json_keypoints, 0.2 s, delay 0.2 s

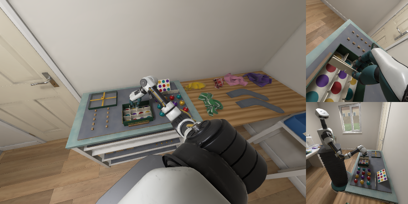R 489 -283 125, 4 8 -100, 49 87 9, 0, tips 15 42 124, 24 54 125, 6 55 125, -10 42 56, -22 42 51. Base. Head -42 49. Camera 50 -57 717, 49 -44 -75, -67 -74 0
{"arm": {"points": [484.2, -292.5, 245.0, 484.4, -292.0, 124.6, 494.2, -274.6, 126.3], "thumb": [14.9, 42.0, 124.1], "index": [24.0, 54.2, 125.2], "middle": [6.4, 54.7, 125.0], "ring": [-9.9, 41.9, 56.1], "little": [-21.8, 41.7, 50.9]}, "base": [0.0, 0.0, 0.000], "head": [-0.732, 0.851]}

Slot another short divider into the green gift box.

{"arm": {"points": [481.2, -291.2, 240.1, 482.3, -291.5, 119.7, 492.0, -274.1, 121.4], "thumb": [16.0, 56.9, 118.1], "index": [22.2, 46.6, 122.3], "middle": [5.2, 47.6, 121.0], "ring": [-9.9, 42.5, 56.1], "little": [-21.5, 41.7, 50.7]}, "base": [0.3, 0.0, 0.000]}
